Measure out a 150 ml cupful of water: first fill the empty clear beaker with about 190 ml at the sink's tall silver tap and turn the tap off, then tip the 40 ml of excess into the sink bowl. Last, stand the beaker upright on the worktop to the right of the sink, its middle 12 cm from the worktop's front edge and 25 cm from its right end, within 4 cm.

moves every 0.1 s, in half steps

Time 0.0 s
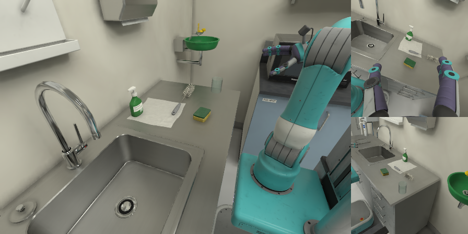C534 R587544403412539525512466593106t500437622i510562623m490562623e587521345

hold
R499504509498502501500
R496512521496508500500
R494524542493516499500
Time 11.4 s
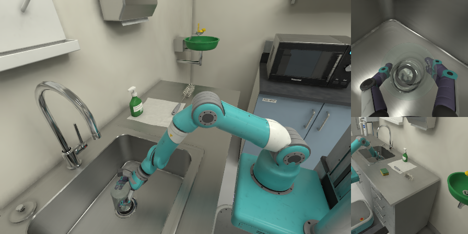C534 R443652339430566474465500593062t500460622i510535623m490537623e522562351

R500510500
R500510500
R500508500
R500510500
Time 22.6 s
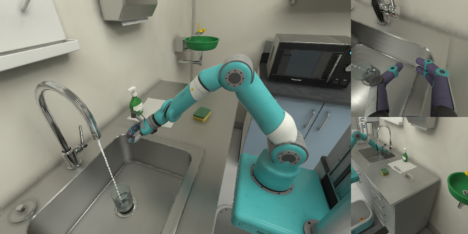C534 R450615382419558502495489599025t500480622i510519623m490519623e543539363

hold
hold
hold
hold
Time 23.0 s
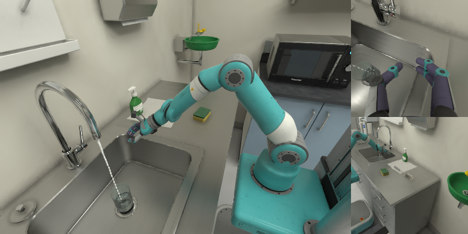C534 R450615382419558502495489599025t500480622i510519623m490519623e543539363

hold
hold
hold
hold
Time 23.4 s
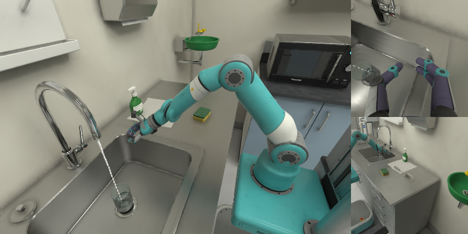C534 R450615382419558502495489599025t500480622i510519623m490519623e543539363

hold
hold
hold
hold
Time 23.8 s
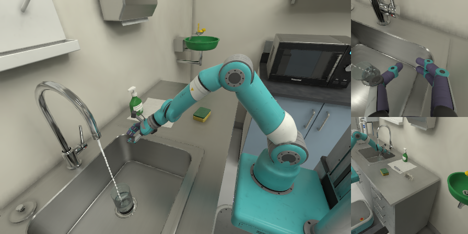C534 R450615382419558502495489599025t500480622i510519623m490519623e543539363

hold
hold
hold
hold
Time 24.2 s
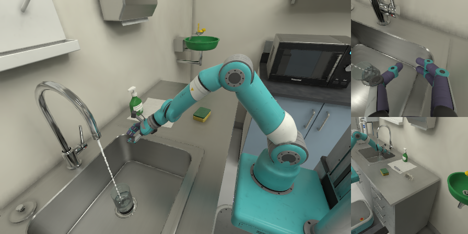C534 R450615382419558502495489599025t500480622i510519623m490519623e543539363

hold
hold
hold
hold
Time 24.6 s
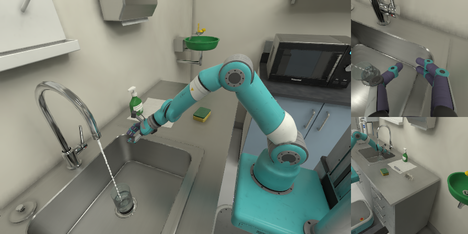C534 R450615382419558502495489599025t500480622i510519623m490519623e543539363

hold
hold
hold
hold
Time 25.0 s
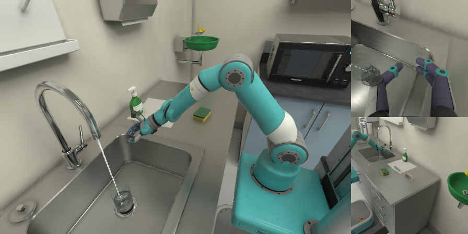C534 R450615382419558502495489599025t500480622i510519623m490519623e543539363

R497498499t500504500i500495500m500495500
R494496496
R494496496499500503500t500504500i500495500m500495500
R494496496t500504500i500495500m500495500
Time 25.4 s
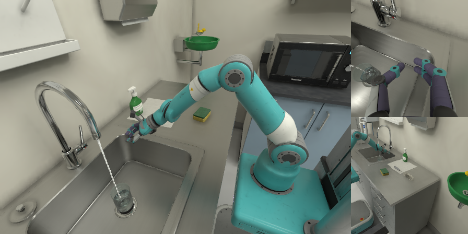C534 R449614381418558502495489599016t500484622i510514623m490514623e543539363

R491494495499500503500t500504500i500495500m500495500
R484490492500500504500t500504500i500495500m500495500
R467480483496500512500t500504500i500495500m500495500
R450468473494502518500t500504500i500495500m500495500
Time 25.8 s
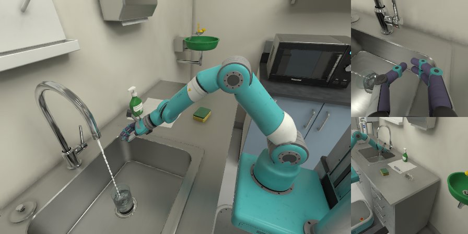C534 R445611379416554502496490599007t500488622i510509623m490509623e541540362

R433458463492502523500t500504500i500495500m500495500
R425454460491502525500t500504500i500495500m500495500
R422454459491502525500t500504500
R423454461491502525500t500504500
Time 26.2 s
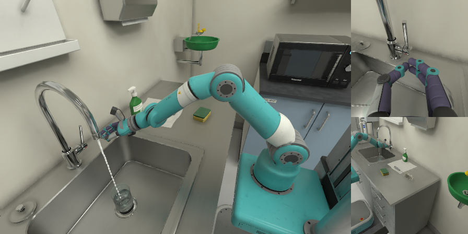C534 R427600370407537500499497600000t500493622i510504623m490504623e536545358

R428462472494502522500t500503498i500496498m500496498
R434472488496502517500t500513493i500488494m500488494
R445484503t500523484i500480488m500480488
R457492511497500503500t500518489i500485492m500485492
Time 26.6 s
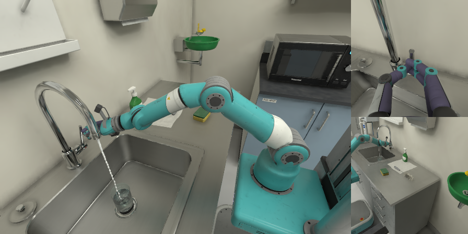C534 R414595368404528500500500600000t500500619i510496619m490498621e529553357

R467496514t500510495i500492496m500492496
R471498514t500500501i500502502m500499500
R480500510t500498502i500504503m500501501
hold
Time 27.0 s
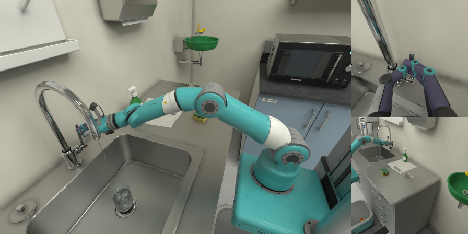C534 R410594369404528499500501600000t500499620i510495619m490499622e525558358

Rt500501500i500504502
Rt500501500i500503502m500498500
hold
Rm500498499
